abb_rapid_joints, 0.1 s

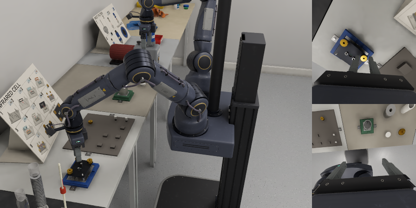R joints -26 -1 -1 105 -18 85 28, 329 -173 314, 0 0 -100, 0 -100 0, 110. L joints 36 36 18 88 -37 54 -146, 477 413 57, 0 0 -100, 58 -82 0, 29. Torso joints 482. Base. Camera -25 1389 900, 17 -85 -50, -98 -20 1
T_ROB_R: MoveAbsJ [-25.9,-1.3,-0.8,105.0,-18.2,85.4,28.0], vmax, fine, tool0;
T_ROB_R: g_MoveTo 110.0;
T_ROB_L: MoveAbsJ [36.4,36.2,17.9,88.4,-36.5,54.2,-146.2], vmax, fine, tool0;
T_ROB_L: g_MoveTo 28.8;
Set_torso [481.8];
Set_base [0.0,0.0,0.0];

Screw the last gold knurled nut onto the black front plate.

T_ROB_L: MoveAbsJ [30.4,34.5,14.0,89.4,-33.6,54.5,-124.8], vmax, fine, tool0;
T_ROB_L: g_MoveTo 32.9;
